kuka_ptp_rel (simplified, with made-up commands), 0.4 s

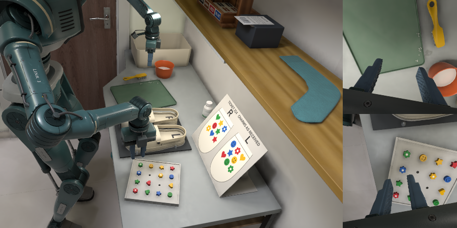R joints 46 53 -75 104 -120 76 -63, 394 -252 110, 0 0 -100, 92 40 0, 26. L joints 79 69 -105 110 77 -68 43, 389 336 181, 0 1 -100, 0 100 1, 60. Torso joints 457. Base. Camera 453 -982 868, 5 79 -61, 99 2 10

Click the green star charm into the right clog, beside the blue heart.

R: PTP_REL {A1 -2.41, A2 0.70, A3 -3.12, A4 -10.07, A5 0.81, A6 -9.94, A7 -26.45}
L: PTP_REL {A1 0.01, A2 0.05, A3 -0.01, A4 0.08, A5 -0.04, A6 0.01, A7 0.04}
